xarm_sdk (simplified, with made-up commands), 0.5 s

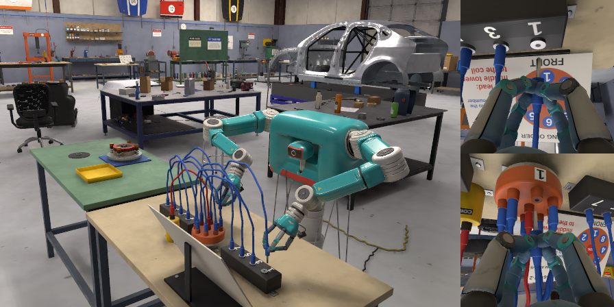R 526 -21 165, 65 22 -73, 27 83 48, 6, tips 0 -5 119, 5 0 120, 0 15 121, -17 0 122. L 576 322 136, 68 -8 -73, -43 76 -48, 6, tips 0 4 118, 6 0 120, 0 -16 122, -16 0 122. Base. Camera 1401 1173 803, -58 -76 -28, -80 60 2
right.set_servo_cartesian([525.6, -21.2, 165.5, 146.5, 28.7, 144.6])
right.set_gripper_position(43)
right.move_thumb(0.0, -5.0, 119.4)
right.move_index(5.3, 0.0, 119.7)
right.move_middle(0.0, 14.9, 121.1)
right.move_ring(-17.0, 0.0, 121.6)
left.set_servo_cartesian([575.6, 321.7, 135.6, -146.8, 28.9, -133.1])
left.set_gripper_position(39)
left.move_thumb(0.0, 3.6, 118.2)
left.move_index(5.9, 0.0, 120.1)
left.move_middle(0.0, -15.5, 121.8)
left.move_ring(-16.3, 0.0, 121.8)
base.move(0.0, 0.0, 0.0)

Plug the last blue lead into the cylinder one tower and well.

right.set_servo_cartesian([529.2, -21.5, 158.5, 146.2, 28.5, 143.5])
right.set_gripper_position(0)
right.move_thumb(0.0, 7.6, 110.0)
right.move_index(-16.2, 0.0, 103.2)
right.move_middle(-2.0, -7.7, 106.5)
right.move_ring(10.0, -2.0, 104.6)
left.set_servo_cartesian([579.3, 322.2, 129.1, -146.5, 28.5, -131.4])
left.set_gripper_position(0)
left.move_thumb(0.0, -6.3, 111.2)
left.move_index(-16.6, 0.0, 102.6)
left.move_middle(-1.0, 10.0, 104.3)
left.move_ring(10.3, 1.0, 104.2)
